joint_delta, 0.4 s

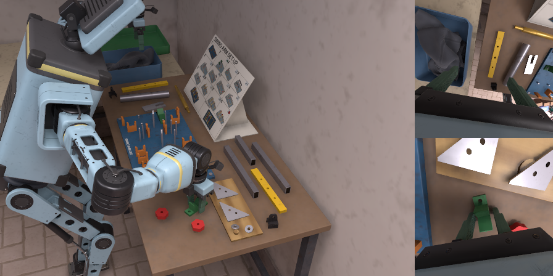R joints 103 83 -90 117 -98 78 8, 398 -432 16, 0 0 -100, 45 -89 0, 40. L joints 113 81 -65 112 98 -109 32, 402 447 210, -1 0 -100, -1 -100 0, 110. Torso joints 396. Base. Camera 92 -1390 1036, 27 76 -60, 95 -32 2

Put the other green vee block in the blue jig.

R500500500500500500500460 B500500500
